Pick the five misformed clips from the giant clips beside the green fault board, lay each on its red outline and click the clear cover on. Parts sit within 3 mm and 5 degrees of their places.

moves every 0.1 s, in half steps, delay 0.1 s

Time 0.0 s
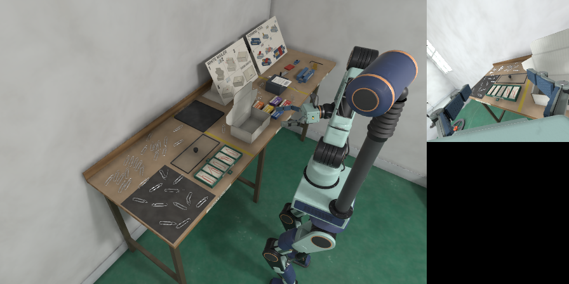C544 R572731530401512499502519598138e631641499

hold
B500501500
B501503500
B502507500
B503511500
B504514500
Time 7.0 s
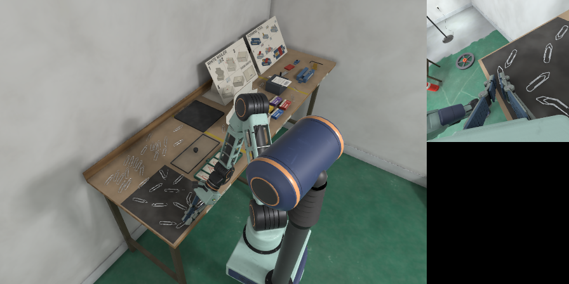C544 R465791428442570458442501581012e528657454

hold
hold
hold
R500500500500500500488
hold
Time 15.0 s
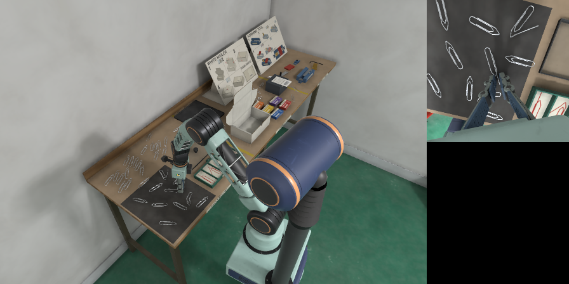C544 R454791472492600501514500599012e488654425

hold
hold
R500500500500500500488
hold
hold
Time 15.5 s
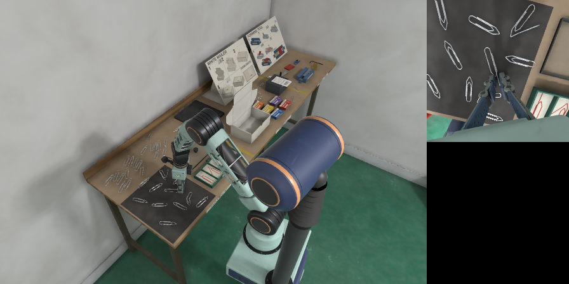C544 R454792472492600501514500599007e488654425

hold
hold
hold
hold
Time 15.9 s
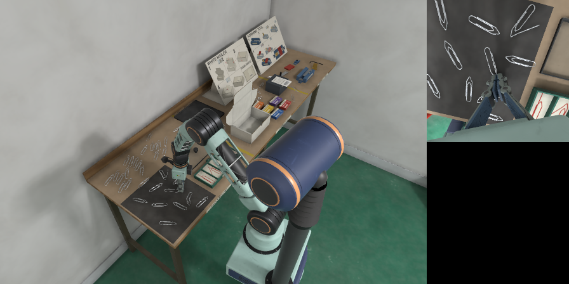C544 R454792472492600501514500599000e488654425

hold
R500480500
R501458502500496500500
R504450505500484500500
R508456507500474500500
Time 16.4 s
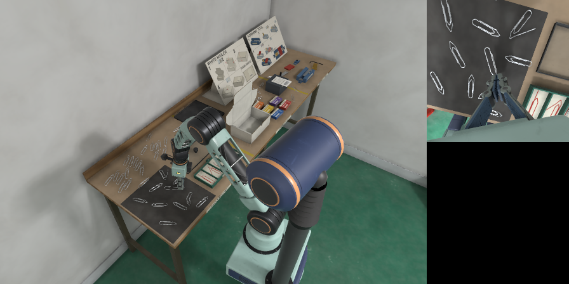C544 R454785473491600501508500600000e492650423

R509474509500468500500
R510490508500464500500
R511500510500462500500
R512500512500462500500
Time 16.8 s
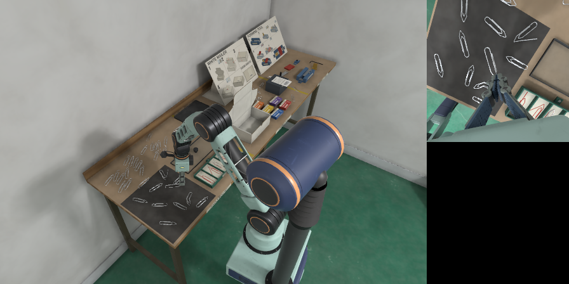C544 R457781475492600499481500598000e496648425

R510500508498464501500
R510498508498462501500
R511498510501462502500e519500522
R511500510501462502500e518500520
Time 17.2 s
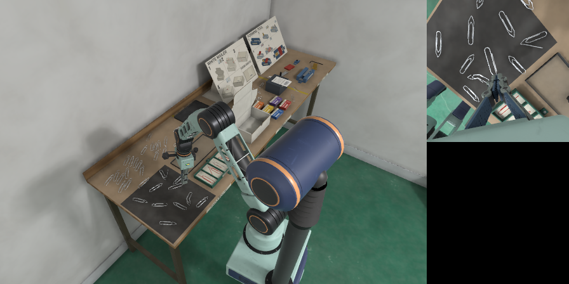C544 R459781477492600496454500589000e499649429

R511500510500464500500e515502518
R511500510500464500500e511504515
R511498510500462500500e512502512
R512498508500462500500
